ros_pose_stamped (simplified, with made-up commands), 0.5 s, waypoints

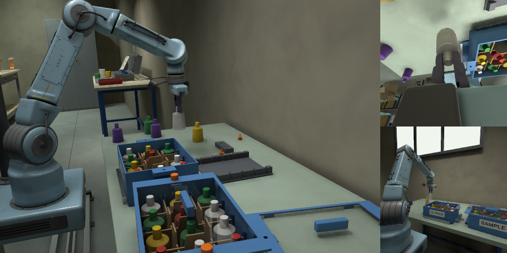R 538 116 180, 0 0 -100, 0 -100 0, 15. Base. Camera 253 -996 401, 27 93 -25, 95 -29 -4
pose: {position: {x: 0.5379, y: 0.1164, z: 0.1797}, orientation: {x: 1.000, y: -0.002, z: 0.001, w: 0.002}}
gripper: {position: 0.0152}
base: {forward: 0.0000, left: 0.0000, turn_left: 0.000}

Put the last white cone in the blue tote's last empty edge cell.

pose: {position: {x: 0.4651, y: -0.0642, z: 0.1829}, orientation: {x: 1.000, y: -0.001, z: 0.001, w: 0.003}}
gripper: {position: 0.0000}
